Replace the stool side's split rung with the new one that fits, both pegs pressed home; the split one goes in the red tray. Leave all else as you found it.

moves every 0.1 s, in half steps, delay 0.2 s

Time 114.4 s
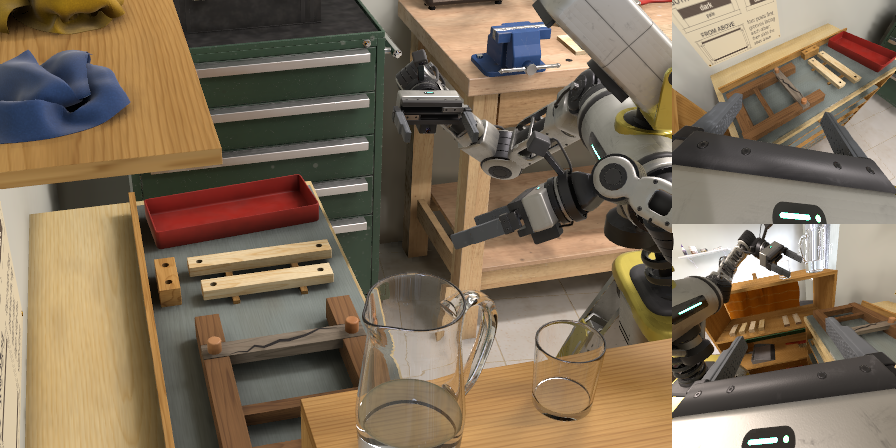C531 R546698642514507401401493485110e587744714 L544686544416550521539530587110e647675491

hold
R500494500 L500494500
R500480500e500482500 L500480500e500482500
R500464500e500464500 L500464500e500464500
R500456500e500456500 L500456500e500456500
R500456500e499456502 L500456500e498458499
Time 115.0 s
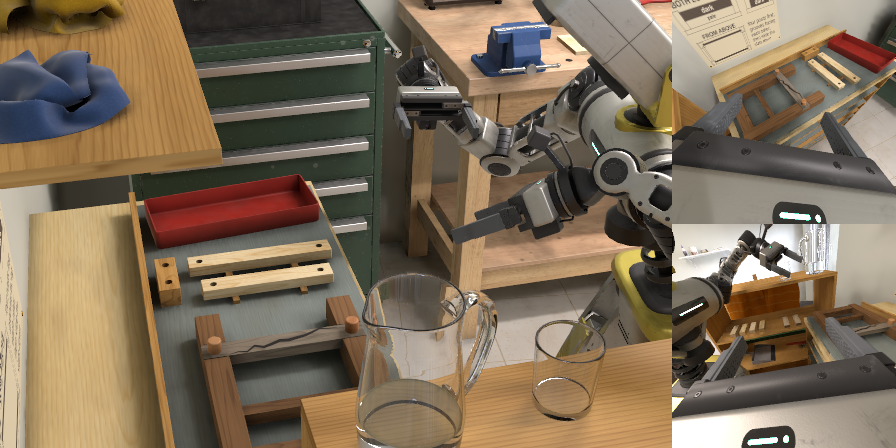C531 R546695642514507401401493485110e587743714 L544683544416550521539530587110e647674491

R500462500e502460501 L500462500e500458500
R500476500e506472499 L500476500e503466502
hold
hold
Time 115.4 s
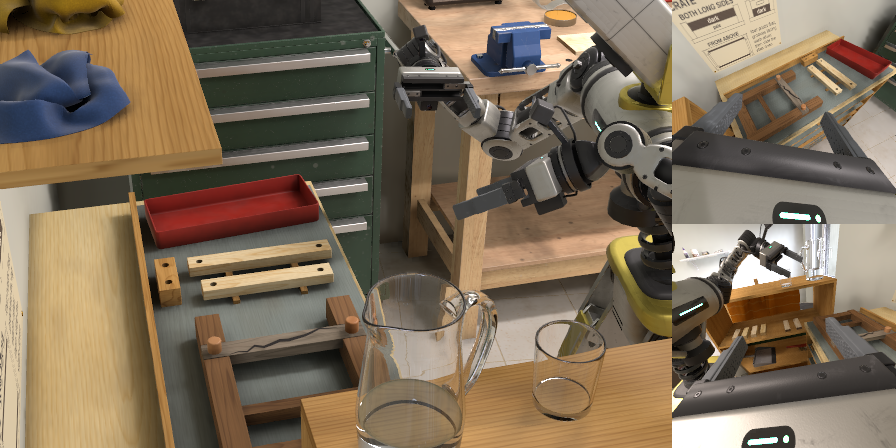C531 R546686642514507401401493485110e587733714 L544674544416550521539530587110e647664491

hold
hold
hold
B502500504
B507500516
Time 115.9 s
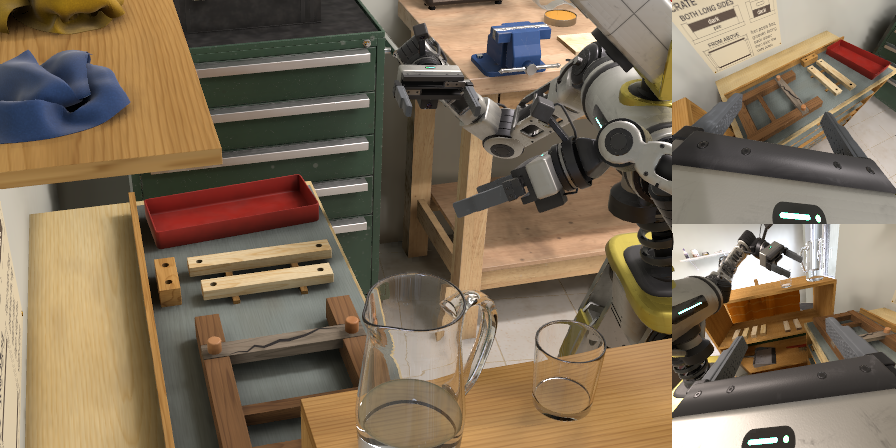C531 R546686642514507401401493485110e587732714 L544673544416550521539530587110e647662491

B515500533
B522501549
R497500498 L499500497 B526502559
R499500497 B527502561
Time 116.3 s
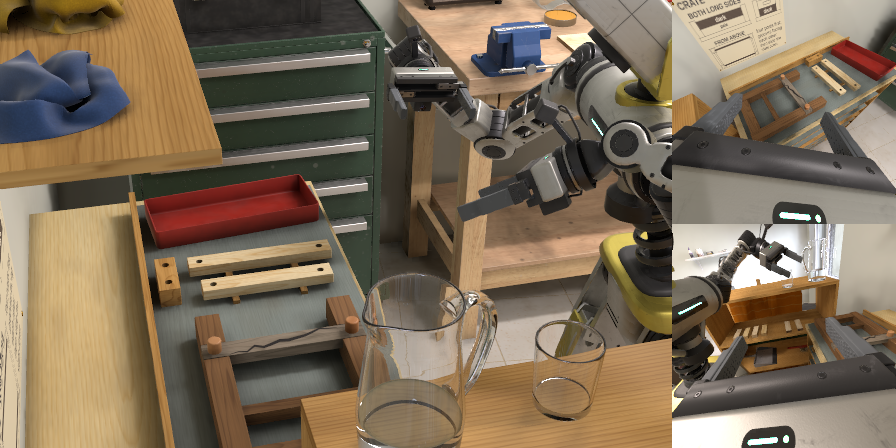C531 R542685637519507402402493481110e579732711 L545673540415550516534530589110e650662491

B525501556
B519501545
B512500528
L502500501
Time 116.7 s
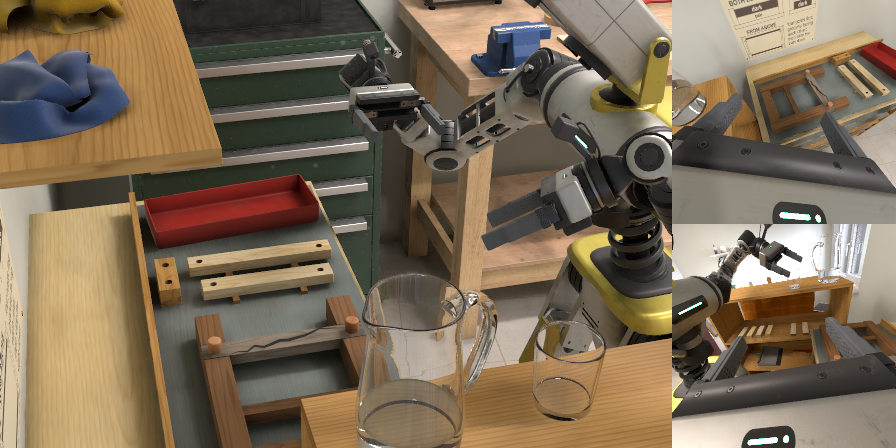C531 R528686618536507407407493464110e552732698 L549673523413550501518530594110e661662495

L500500504
hold
R500500500
hold
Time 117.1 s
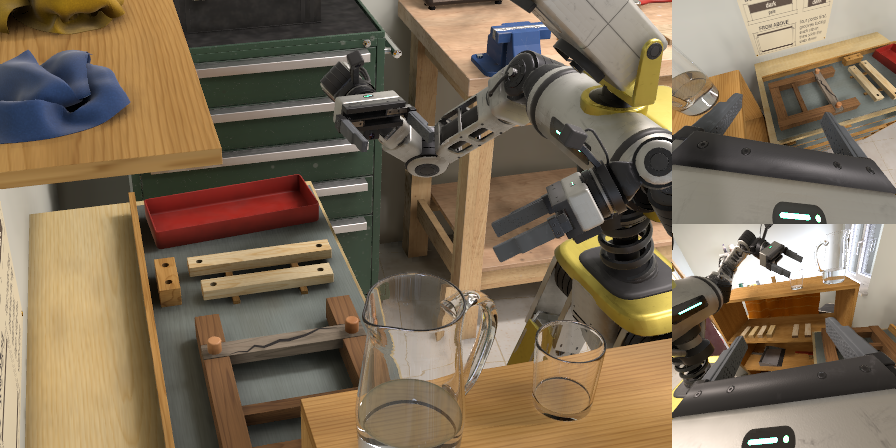C531 R525686613541507409409493459110e545732693 L550673519413550497514529595110e663662495

R499500502
hold
hold
R494502494503504499500 L503490492501506503496
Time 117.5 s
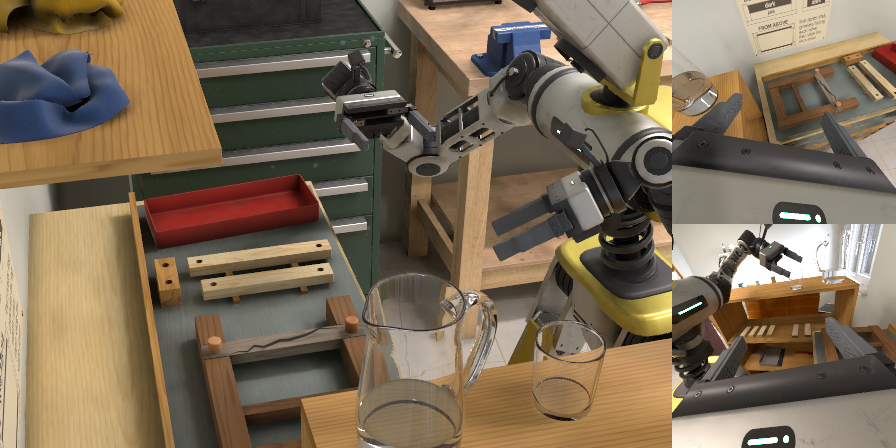C531 R525686613540507409409493459110e545732694 L550673519413550497514530595110e663662495

R489506488504508498495 L506478483503512507488
R481508481507514497500 L512464470505520510500
R474510474510518495495 L510452461507526511486
R467512470513522494500 L503434457505530510500
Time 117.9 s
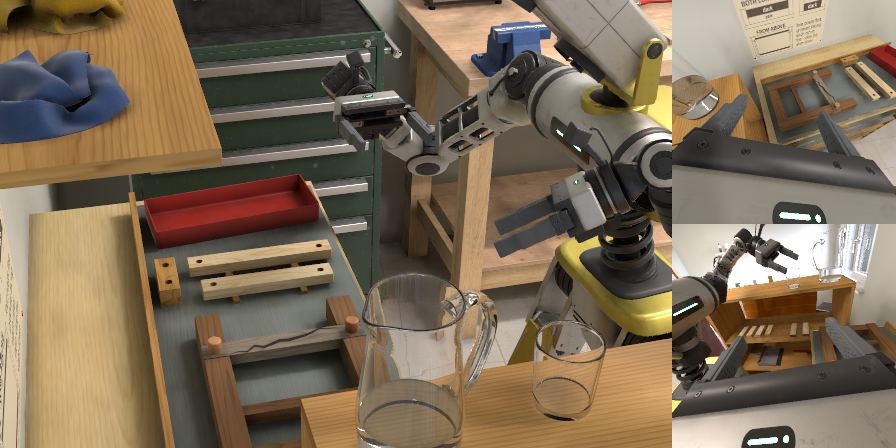C531 R524686612538508408408495462105e545732694 L551671518412548501517529594098e666663497

R465516466513524494496 L492426460504532505483
R469514471510522495500 L478432475501524498500
R474512477508518495500 L470444488500516493500
R477512481507516497496 L466452490500510488485e342550447
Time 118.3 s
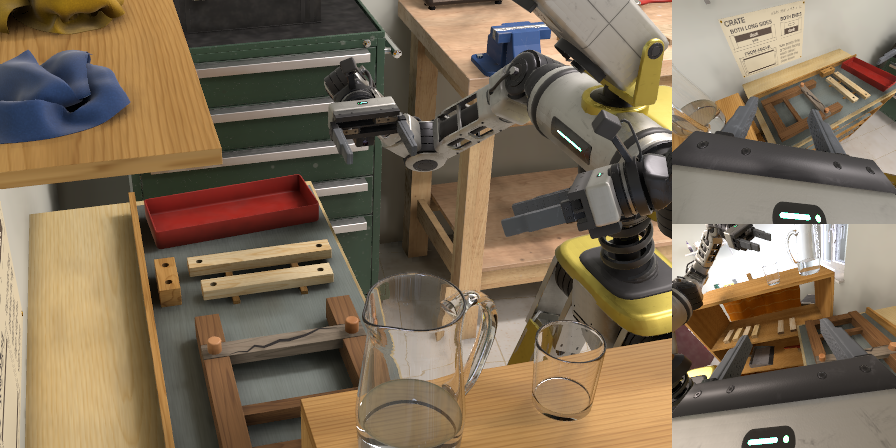C531 R517689606524515404403501476096e543729695 L552658509412541522535526590067e663671493

R474514477509516496500e499496502 L454460495499506483500e323528463
R471514475511520497500e486492496 L435464506495500478500e323488489
R468516473512522496495 L422470520492496471487e345454510
R465518469511522493500 L416484525491492469500
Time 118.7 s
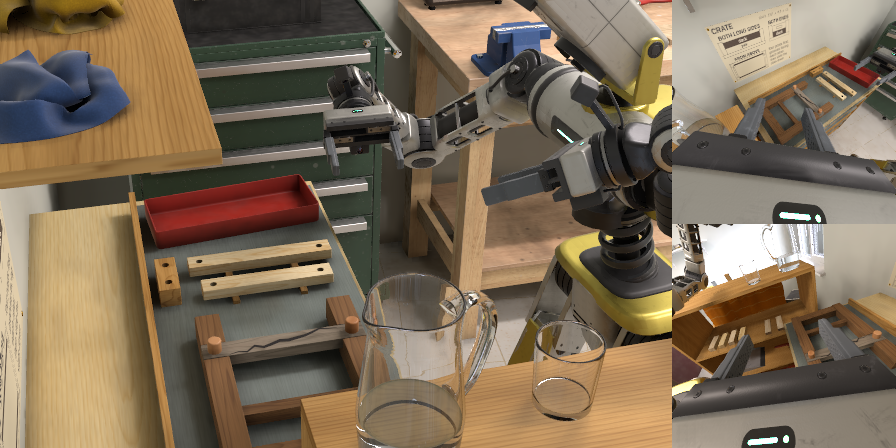C531 R512692601512521403401505489092e542728694 L544647506418548531546523586052e631679482

R462520467513524494495 L412500528491490469489
R460522466512526496500 L408520530492488467500
R460524466512526496496 L409532533493484470490
R460524466513526494500 L413544530494484472500
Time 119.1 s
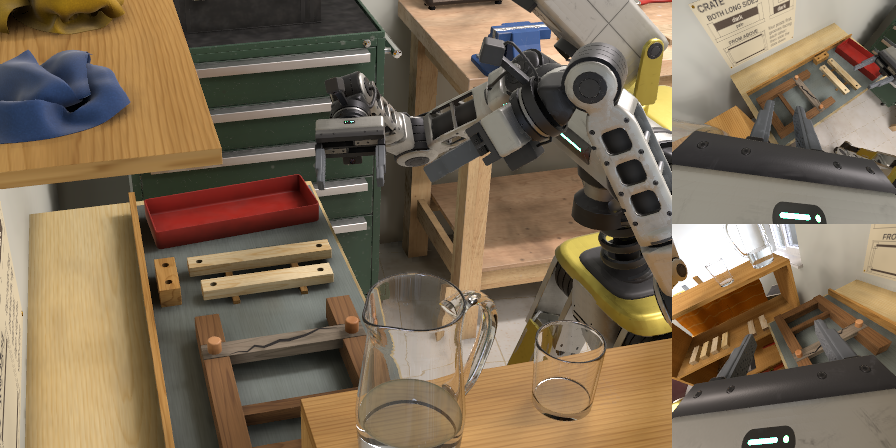C531 R504696594496530405401509507082e538726692 L526643511430567525547517587028e601668487

R458524465513526494495 L417556528496484476492
R458526465513524494500 L420566526497482479500
R458528465514524497494 L426572524497482482496
R460528466514526497500 L431576523500484486500
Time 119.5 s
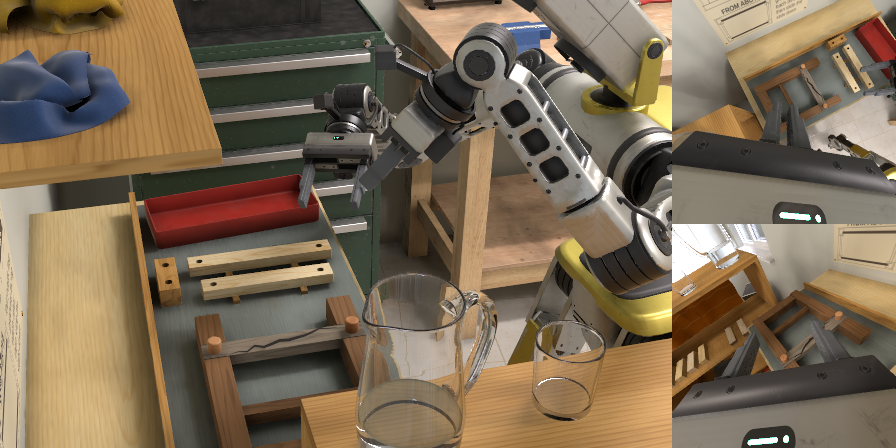C531 R495701586480539410404512527073e533724686 L507652518445582515540511591010e583662497

R458528465512526496495 L436582519500484488495
R457530466513526494500 L438586516500484493500
R456532468513526494494 L441588515501486494500
R455534467512526496500 L447590514502486497500
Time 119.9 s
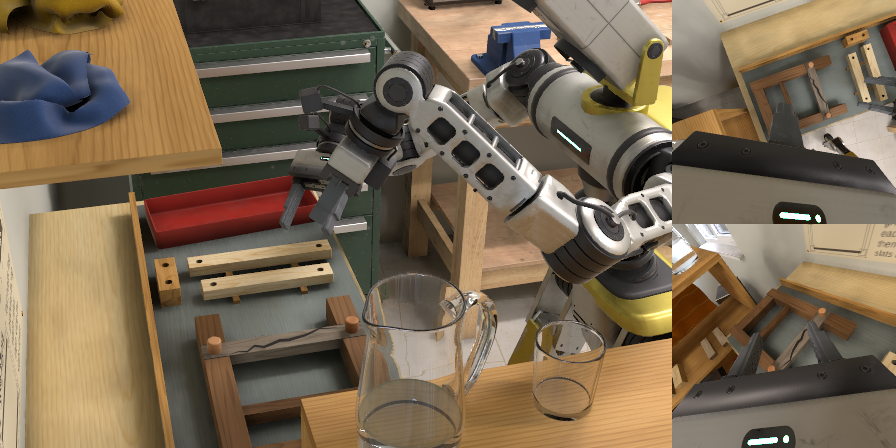C531 R486707578465548420412511545062e529723676 L492669523454589507529507595000e573664505

R456536465512526496494 L450592512502484497500
R456536465512526496500 L451594510503484499500
R454536469511526497496 L454596506503484502500
R451540469511526497500 L456598506502486504500
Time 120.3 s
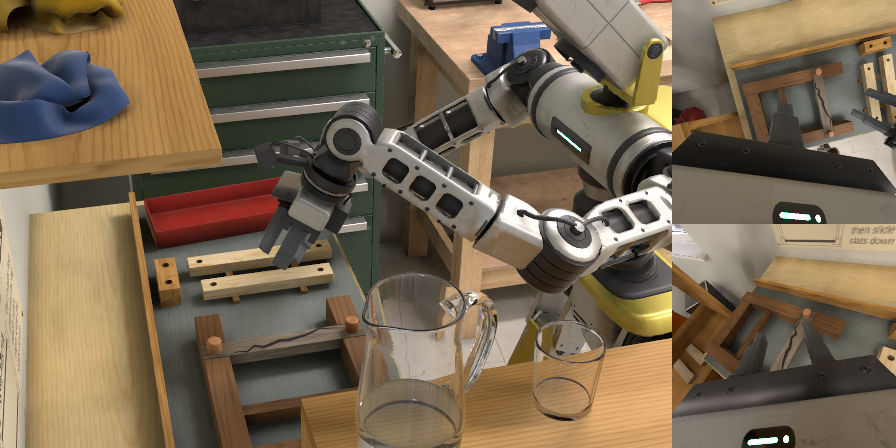C531 R476715571453557433423510563050e526721664 L480689526457590503518505598000e566671510

R452542468511526497500 L459598505502486504500
R452546468509526496500e492472445 L462598504504484505500
R451546472508526498500e485460455 L466598502503486507500
R453544478507524500500e485456460 L467594500502488508500
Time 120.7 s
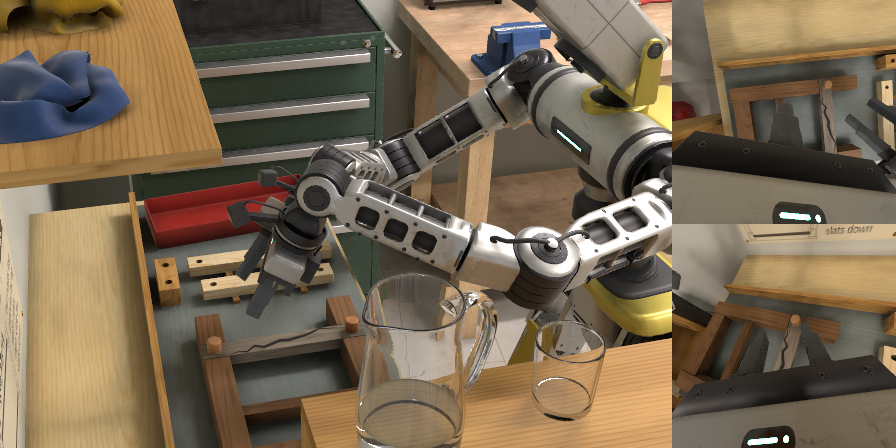C531 R466723564443564449437505577046e525718651 L470710527456590500507503600000e563681514

R459538482507520500500e491460461 L471580501503488507500
R471526486504514500500e496468469 L480558502503490507500
R483514494500508500500 L488536500
R494506499500504500500
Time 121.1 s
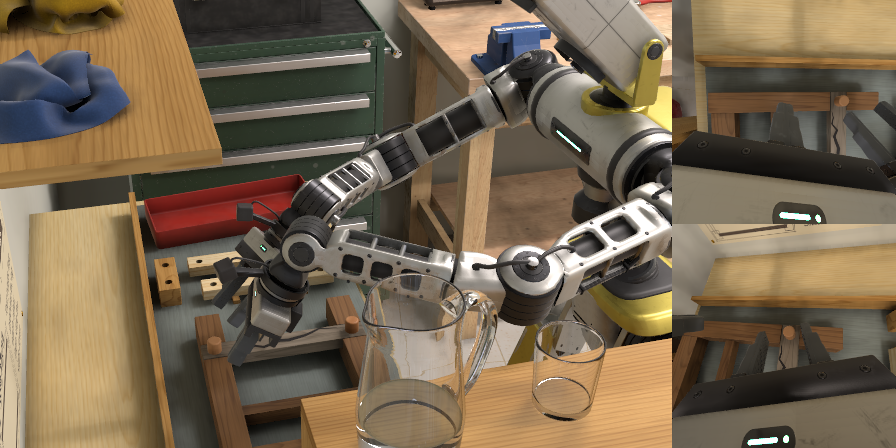C531 R456733558436567464451501587046e523710642 L463730528452587498497501600000e560690519

L499502502
hold
R500500500
L500500500
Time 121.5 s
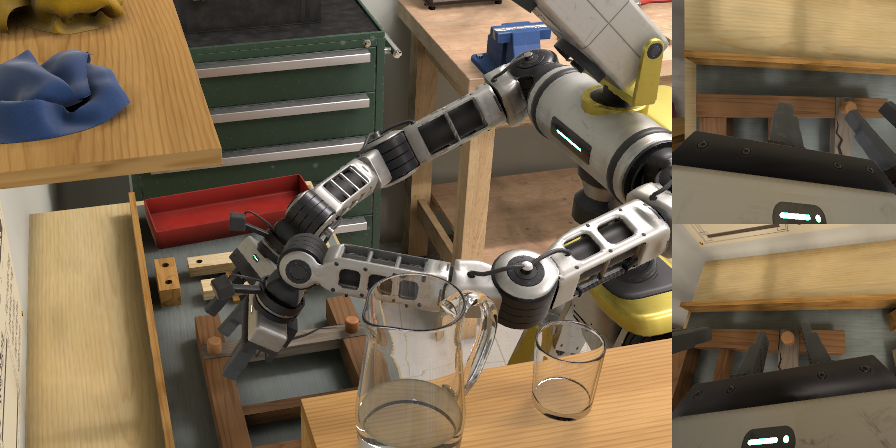C531 R454735558434567467455500589046e523708639 L461735528450587497495500600000e560692520

hold
Le499514506
Le497526512
L500500500e498528515
Le498528518
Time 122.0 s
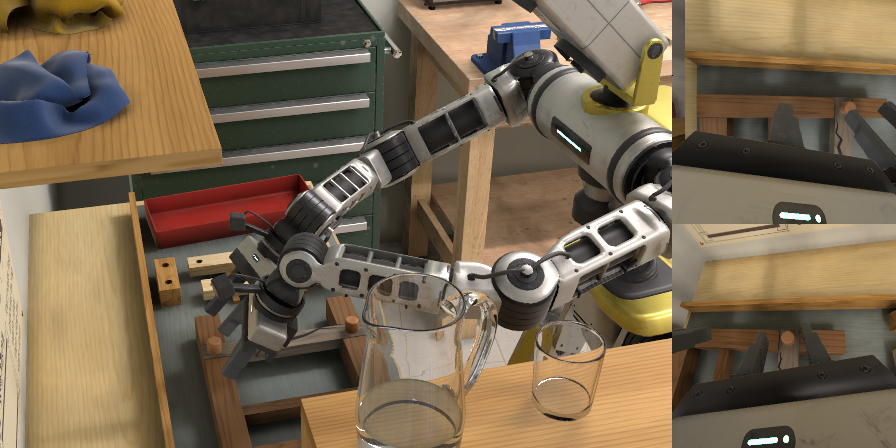C531 R454735558434567467455500589046e523708639 L461735528450587497495500600000e560694520

Le497526520
Le496524521
Le498524522
Le496522526
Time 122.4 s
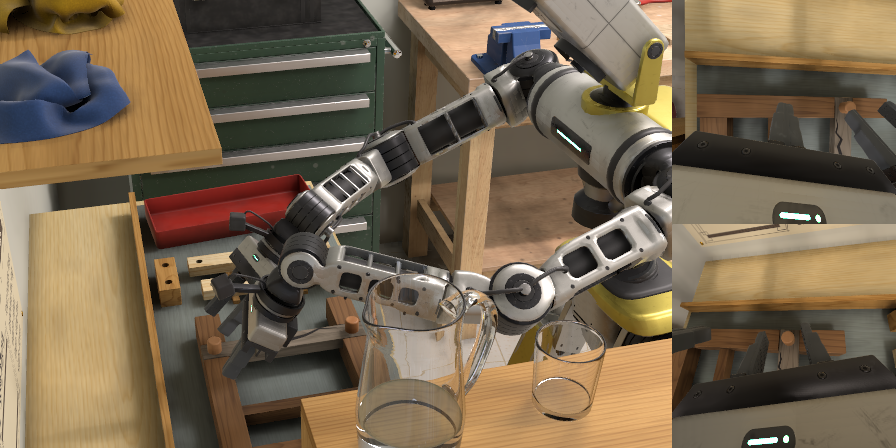C531 R454735558434567467455500589046e523708639 L461735528450587497495500600000e560700524

Le495520527
Le495518527
Le494516529
hold
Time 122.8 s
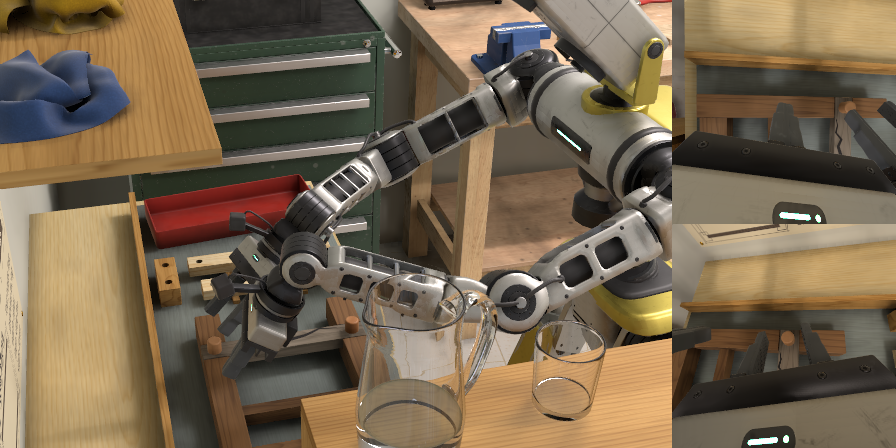C531 R454735558434567467455500589046e523707639 L461735528450587497495500600000e559704529

Le497504512
L500500500500498500500
hold
hold
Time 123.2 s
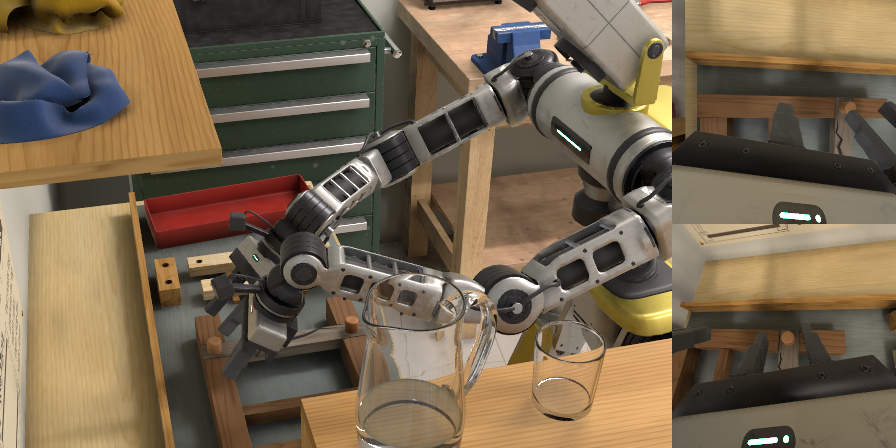C531 R454735557434567467455500589046e523707639 L461735528450587497495500600000e558707534

R500502500
R497512498e497494501 L498504499500504504500
R490526496e497490498 L497510501501510510500
R489536495e499490494 L494518501502514515500e523528474
R492538495501500498494e500492493 L493520503502518520500e528530466
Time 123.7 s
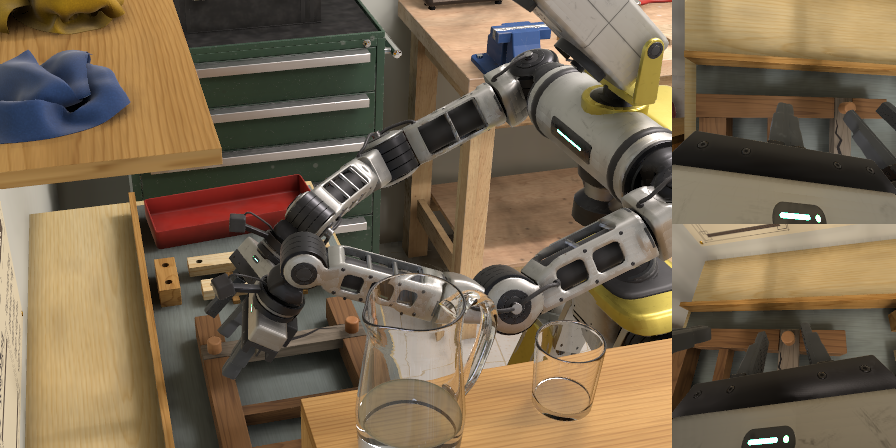C531 R454736557434567466455500589046e523707639 L461735528449586497495500600000e558707534

R495532497e500496493 L495524504501522522500e533534466
R496526500e501500498 L495524504501524524500e532532471
R497514501 L495522504502520523500
L496518502503516518500
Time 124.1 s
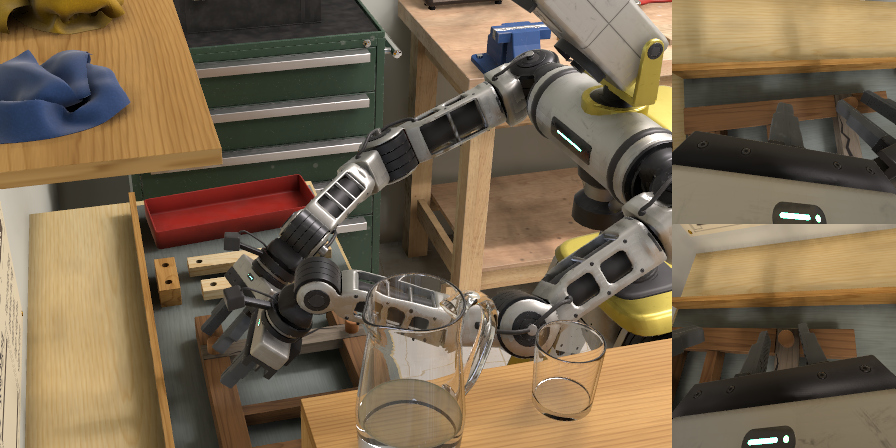C531 R452744556434568467455500589040e522705638 L460740528438578506508499600000e564714528

L496518502503510511500
L497522501501506506500
L497524501
L497522501
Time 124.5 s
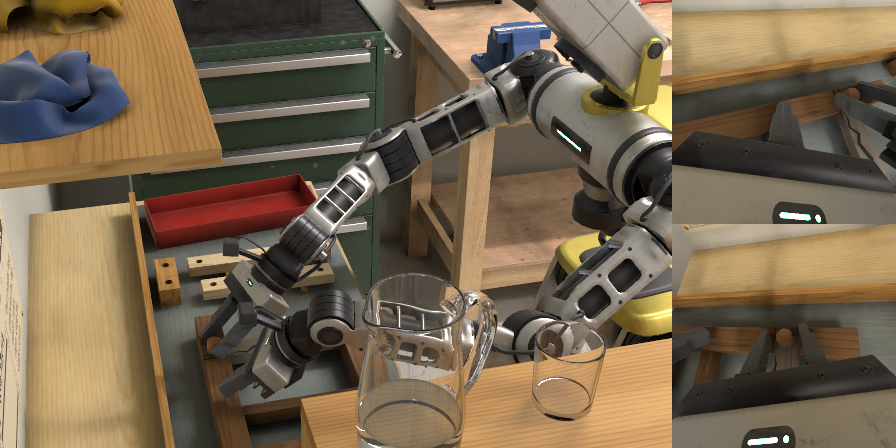C531 R451745556435568467455500589040e523705637 L459744529429569515520500598000e569719525

L499520502
R500502500
R498502499500500500460
R498502499 L504520498
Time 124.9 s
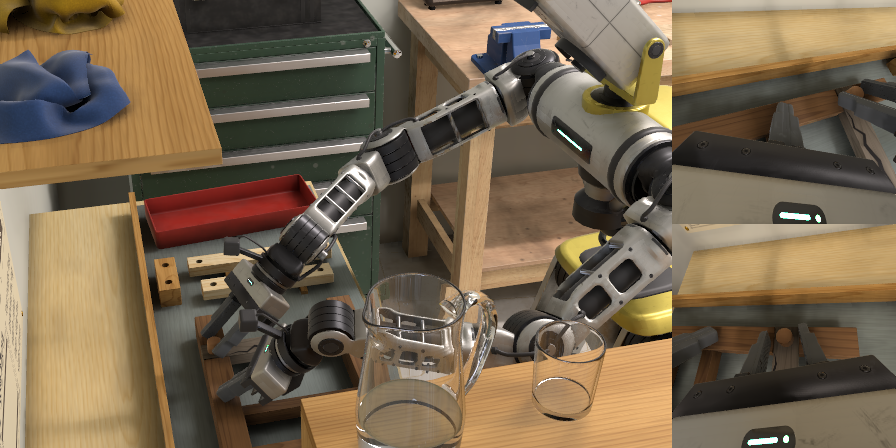C531 R451745557434568467455500589040e523705637 L458746529428567516522500598000e569720526

hold
hold
hold
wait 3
R497504498
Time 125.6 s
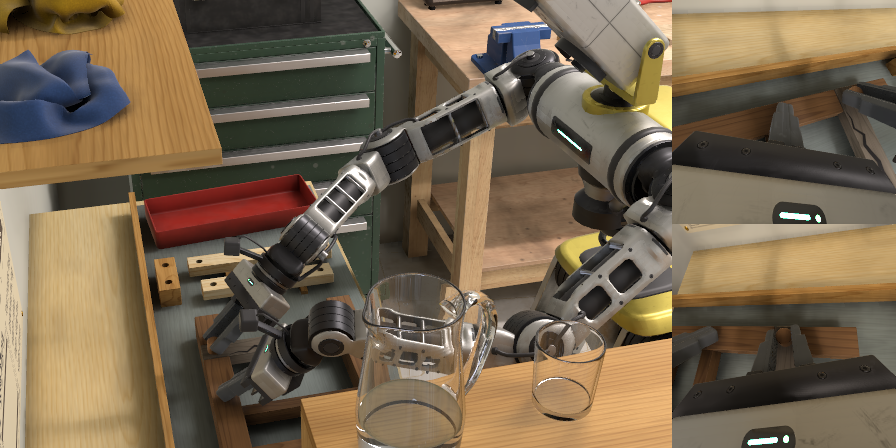C531 R451745557434568467455500589021e523706638 L458746530427567516522500598000e569720526

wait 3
R499492497
R499480497
R499468497
R499458497
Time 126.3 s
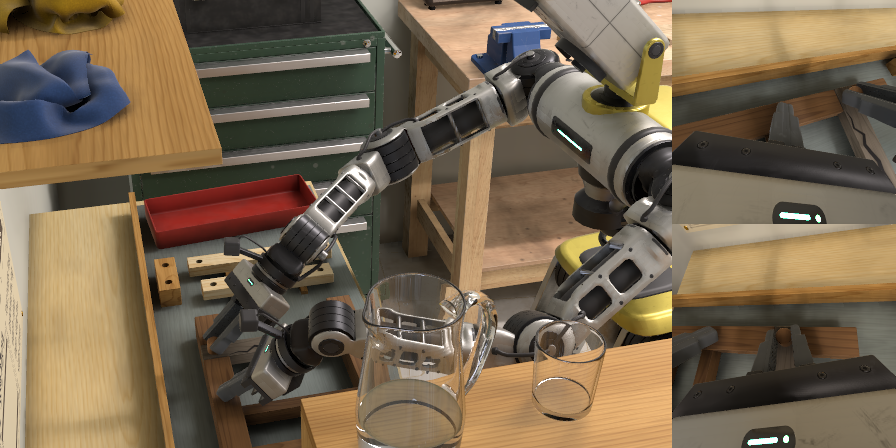C531 R451745557434568467455500589021e523705637 L458746529427567516522500598000e569720526

R501450498
R498448503 L504518498
R488456528500502500500 L503502499
R474462552500506500500 L504482500
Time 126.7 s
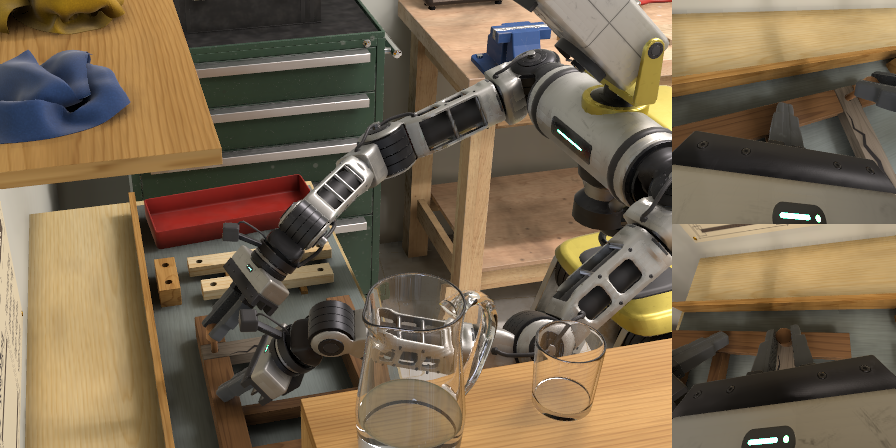C531 R452737556434568467455500589021e521702638 L458746529427567516522500598000e569720526

R461478577500508500500 L515452502
R454494596500510500500 L532432506499500502500
R453502605501512498500 L561454512
R453502605501512498500 L585482518501502503500
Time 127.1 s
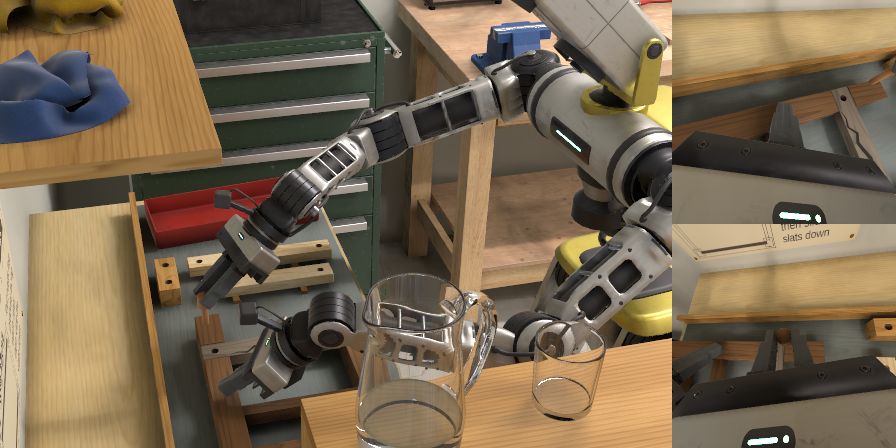C531 R447729566433567469458500591021e518699646 L460741530429568516522500598000e569719524

R454502604500510500500 L596498520502502504500e577558475
R453502602500510500500 L598502521502502504500
R452502604500512500500 L598504521502502504500
R453502602500512500500 L598504521502502504500
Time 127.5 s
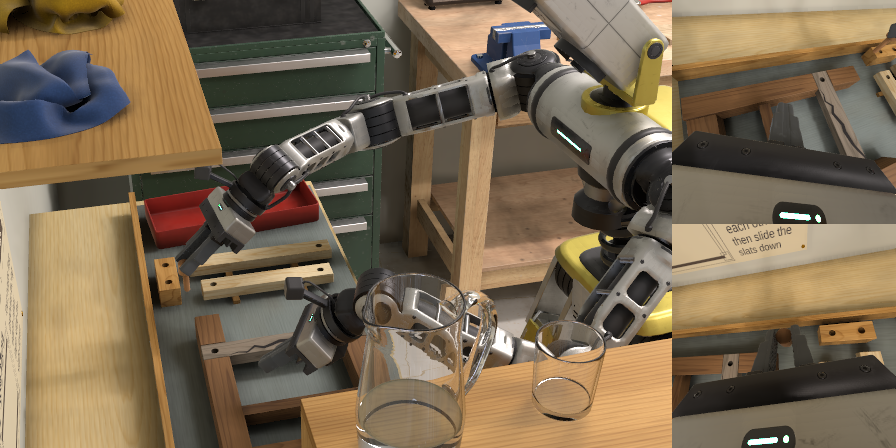C531 R436729589431568475466500594021e517700661 L476735533427566516522500597000e582728518

R459512592500510500500 L599502522502502504500
R466522578500508500500 L598502521501502503500
R477530552 L592504519501502503500e582520490
R486532529 L581504518501502503500e576516495
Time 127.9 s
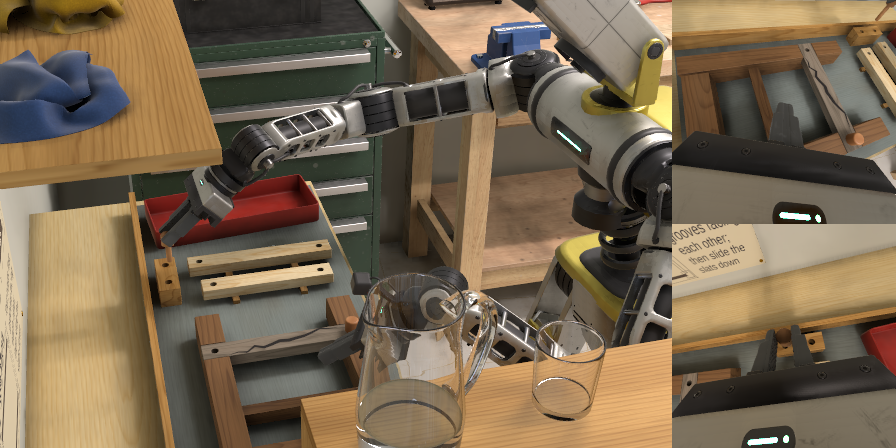C531 R426730611429568480473500596021e517700671 L498735538425564518523500597000e600736513

R495522511 L555514511501502503500e559512499
L527522505
L509516501
hold
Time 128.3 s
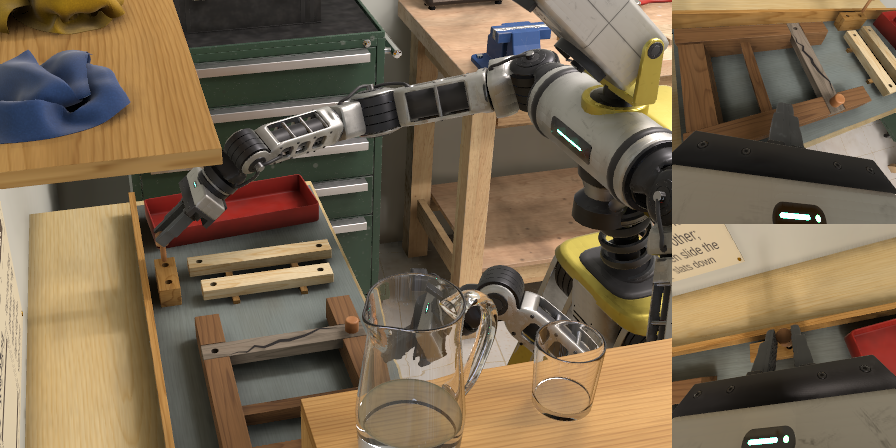C531 R423736619429568482475500597021e518702674 L514736541424562519525501597000e615739512

L500502500
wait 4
R502498501
hold
hold
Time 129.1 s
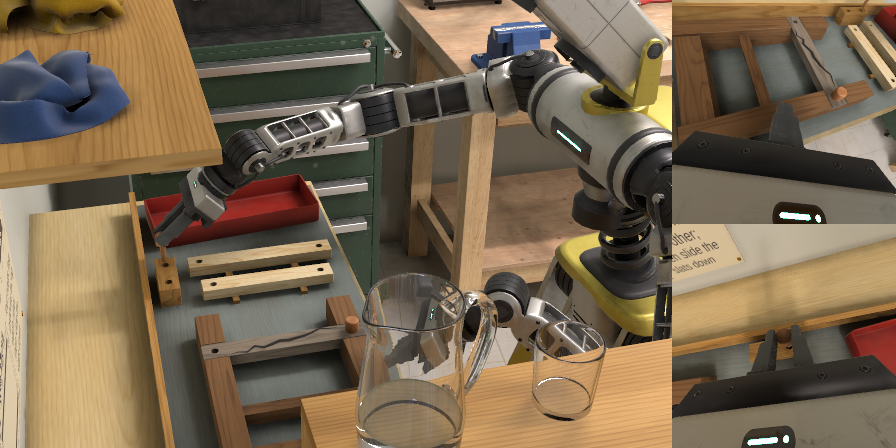C531 R423736619429568482475500597021e518702674 L516739541424562519525501597000e618740512

hold
R500508500
R500514500
R500518500
R500520500
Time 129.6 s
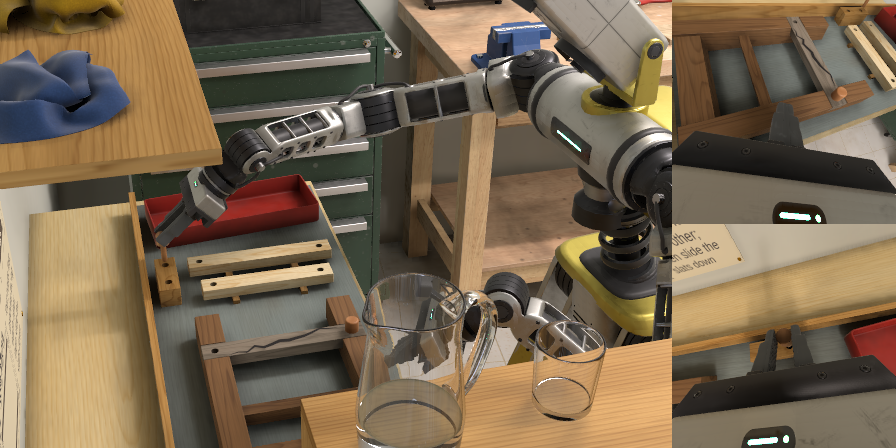C531 R423736619429568482475500597021e518702674 L516739541424562519525501597000e618740512

hold
R500504500
hold
hold
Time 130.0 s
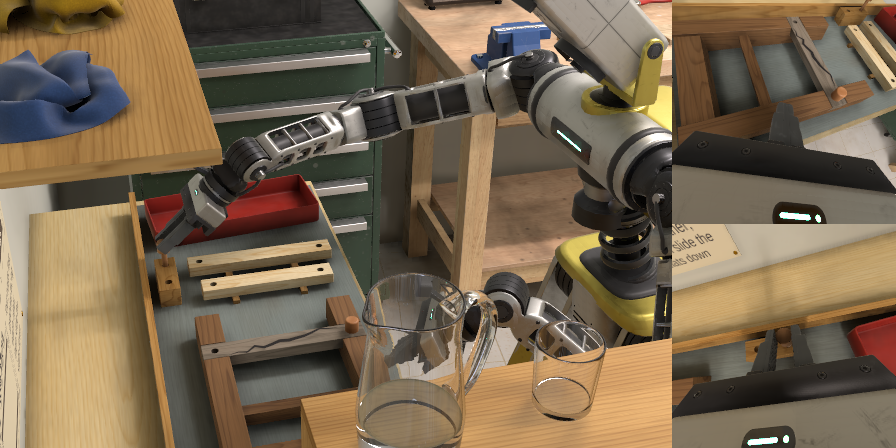C531 R423740619429568482475500597021e519703674 L516739541424562519525501597000e618740512

R500516500
R500530500
R499536497
R501530498500500500525
R500518500
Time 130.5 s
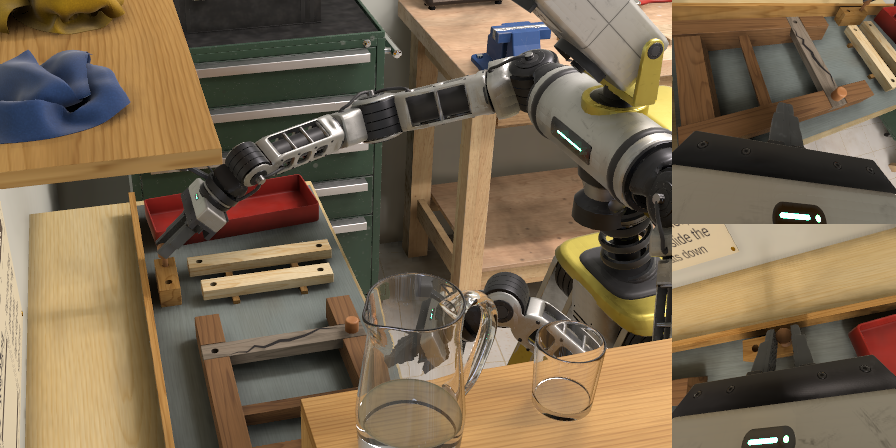C531 R423743619429568482475500597021e519704674 L516739541424562519525501597000e618740512

hold
hold
R502496501
R504478500
